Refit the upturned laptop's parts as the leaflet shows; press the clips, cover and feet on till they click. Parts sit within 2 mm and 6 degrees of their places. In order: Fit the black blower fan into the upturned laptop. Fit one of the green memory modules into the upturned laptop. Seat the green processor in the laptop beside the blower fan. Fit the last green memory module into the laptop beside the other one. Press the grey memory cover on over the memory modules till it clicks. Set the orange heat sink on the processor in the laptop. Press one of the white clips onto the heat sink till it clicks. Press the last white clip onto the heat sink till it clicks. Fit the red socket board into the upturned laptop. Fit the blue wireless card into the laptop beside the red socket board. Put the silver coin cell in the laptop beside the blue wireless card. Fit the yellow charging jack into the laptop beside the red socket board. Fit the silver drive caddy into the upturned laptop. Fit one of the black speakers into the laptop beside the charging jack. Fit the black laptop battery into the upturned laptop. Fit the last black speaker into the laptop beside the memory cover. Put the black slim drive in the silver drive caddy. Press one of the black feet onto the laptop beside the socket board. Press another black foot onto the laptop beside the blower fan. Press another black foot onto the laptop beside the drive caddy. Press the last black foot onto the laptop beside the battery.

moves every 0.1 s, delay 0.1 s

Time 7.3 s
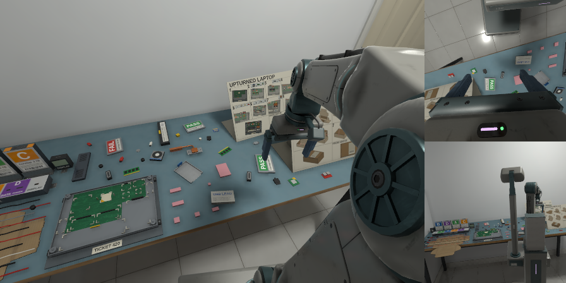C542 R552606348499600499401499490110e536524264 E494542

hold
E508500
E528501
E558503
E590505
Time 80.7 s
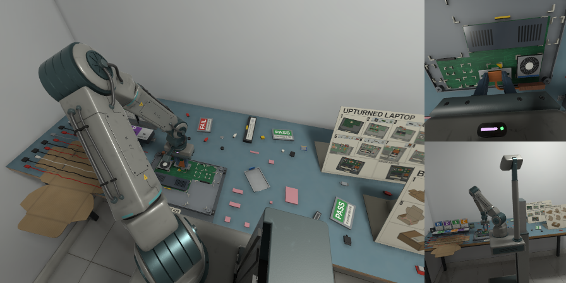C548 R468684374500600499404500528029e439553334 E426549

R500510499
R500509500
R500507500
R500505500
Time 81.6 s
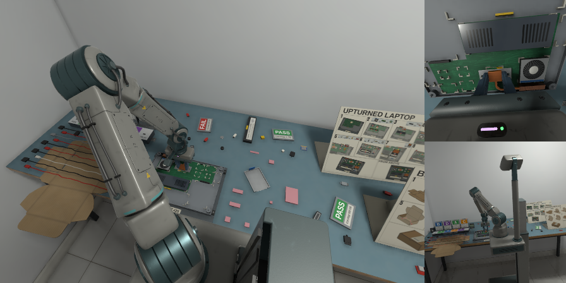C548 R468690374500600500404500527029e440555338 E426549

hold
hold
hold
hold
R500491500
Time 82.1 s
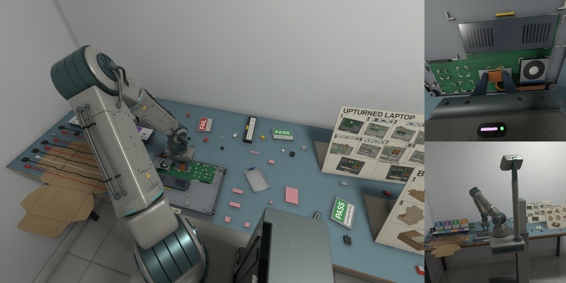C548 R468690374500600500404500527033e440555338 E426549

R502479501500501500500
R507462502501503500500
R515450504502505500500e501475471
R528448507503510499500e505477474
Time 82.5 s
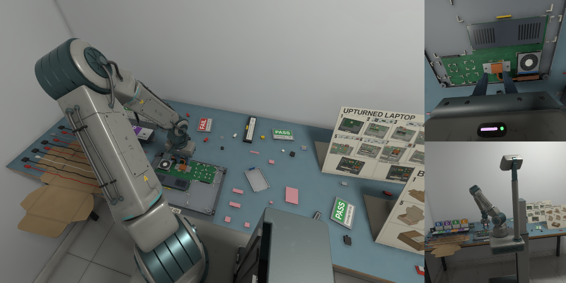C548 R471675375500600501405499530033e440547328 E426549

R539453511504515498500e510483482
R549460514505521497500
R555466516506527496494
R558473517507531494500
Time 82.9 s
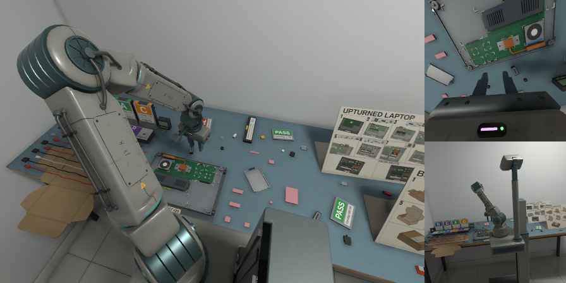C548 R491657381505600508418500558031e445542324 E426549

R559480516507534493500
R557486515506536492500
R555490514505536491500
R555494513504535490500e489539537
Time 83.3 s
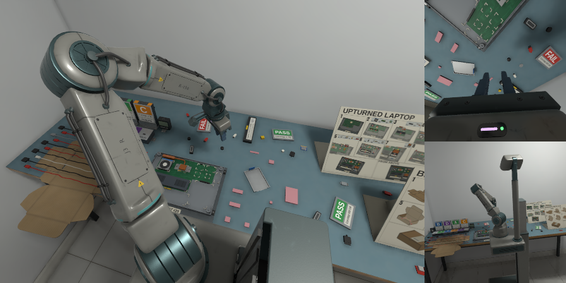C548 R516650387522597510459500591027e442550334 E426549

R554497512503535489500
R553498511501536489500
R553499511500536490500
R555499510499535490500
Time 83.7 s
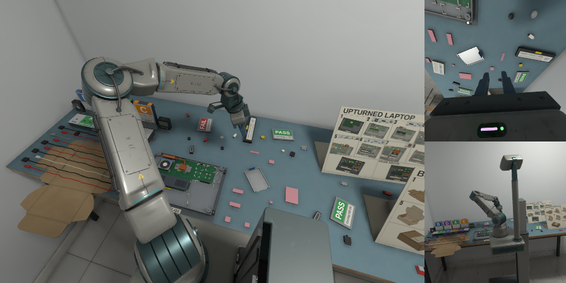C548 R539649392538592495512501599027e444572352 E426549

R556499510498535490500
R558498511497535490500
R560499512496533491500
R556499511496528493500e575539519
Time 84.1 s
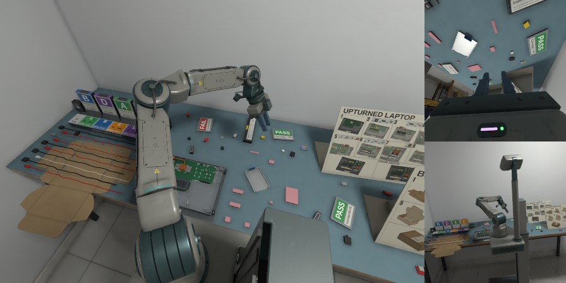C548 R564648397542585468560501580027e467593367 E426549

R549499510496522495500e575531508
R535499507497514496500
R522500505499508498500
R509499503
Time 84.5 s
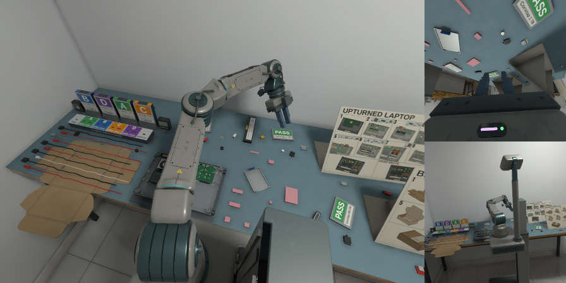C548 R580648400537581454578501563027e492603369 E426549

hold
R500499501
hold
hold
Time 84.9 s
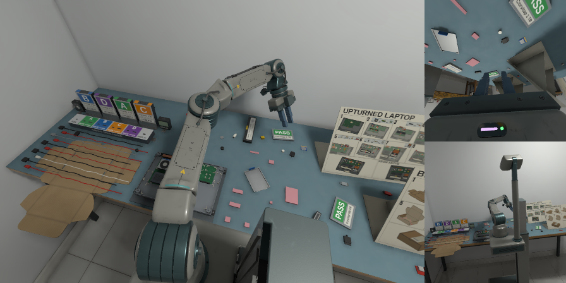C548 R581648401536581455578500563027e494603369 E426549

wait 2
R501508500502500501500
R504518501504499503500
R506534501510498508500
R508547502516497514500
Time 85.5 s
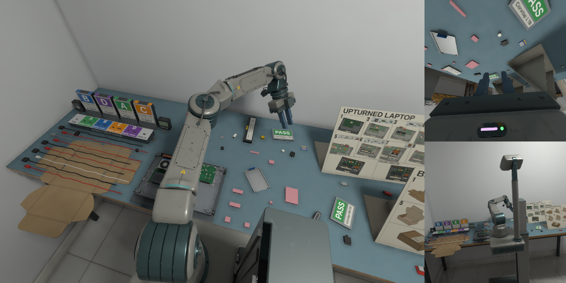C548 R582654401534585459577500564027e495603369 E426549

R509555503520496518500e520498495
R510557504522496519500e527501493
R508552503519497517500e531504492
R507543502515497514500e530506491
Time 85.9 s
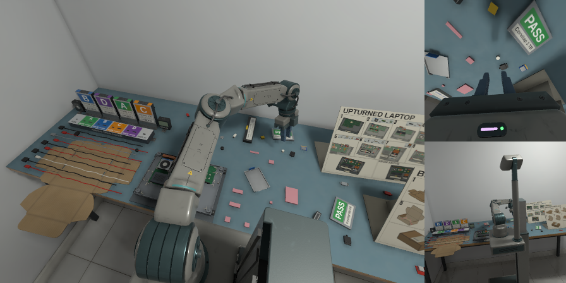C548 R586678402511598487574501568027e506604366 E426549

R505531502510498509500e523507493
R504519501506499505500e514508496
R501509500e504506499
Re501501500
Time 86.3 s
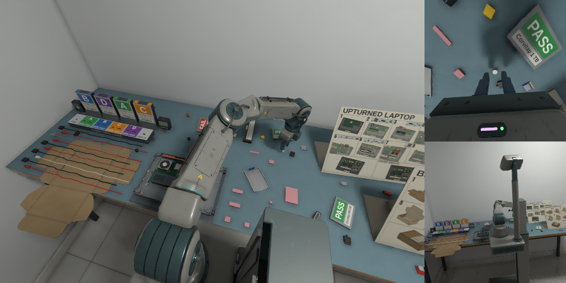C548 R588690403499600500572501569027e513607364 E426549

hold
hold
hold
R500507499
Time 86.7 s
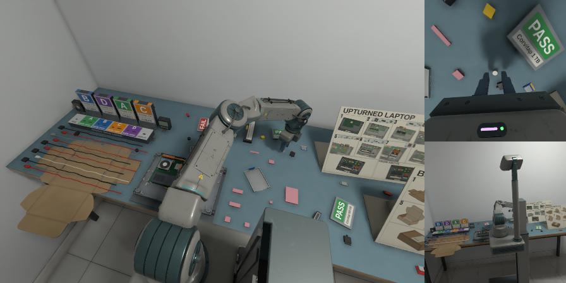C548 R588690403499600500572500569027e513606364 E426549

R501513498
R501514498
R500511500
R499507500
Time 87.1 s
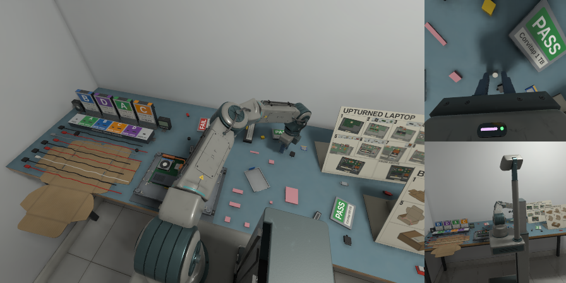C548 R588694402499600500572500569027e514609364 E426549

hold
hold
R500499500500500500473
hold
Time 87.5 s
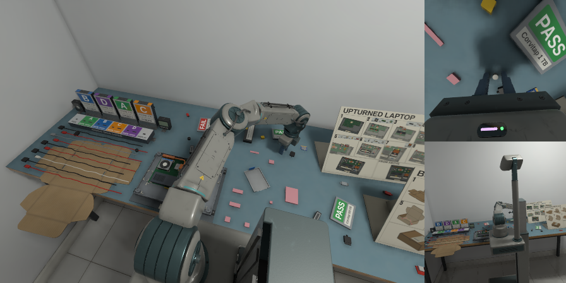C548 R588696402500600500572500569019e514610364 E426549

hold
hold
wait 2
R500491500
R498482499
